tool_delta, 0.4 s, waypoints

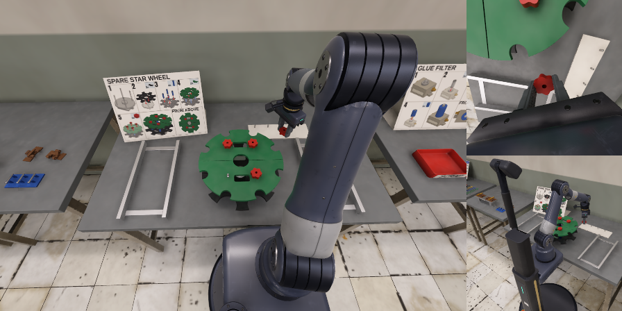R 204 553 516, 1 100 0, -50 0 86, 34. Base. Head -3 54. Camera 735, 0 81 58, 100 0 0

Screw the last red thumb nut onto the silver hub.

R594479479500501450466
